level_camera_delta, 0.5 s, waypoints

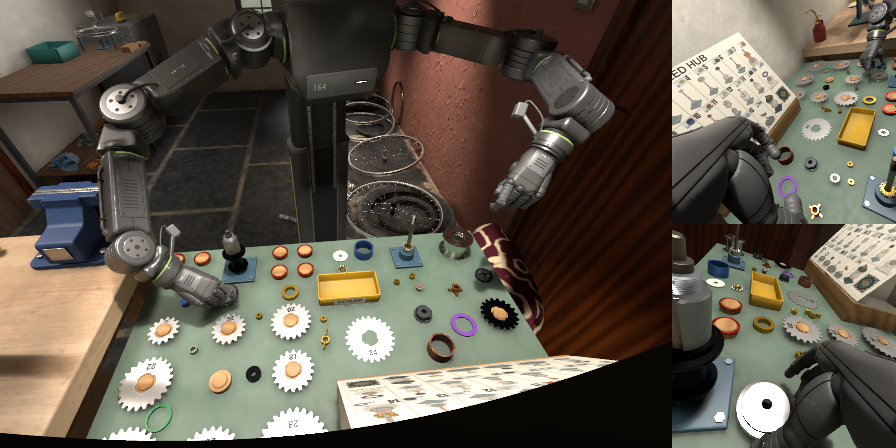R -262 574 416, 14 94 31, 92 0 -40, 48, tips 12 -2 105, 12 81 105, 6 37 62, -8 33 55, -18 32 50. L 301 363 473, -29 94 18, 51 -1 86, 25, tips 13 -14 90, 13 -65 91, 5 -37 62, -9 -34 55, -18 -33 50. Base. Camera 1404, 0 66 75, 100 0 0

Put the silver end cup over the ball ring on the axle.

R503517506500500500499t500501500i500498500m500500500r500500500l500500499 L500500500t500500500i500500500m500500500r500500500l501500499 B500500500
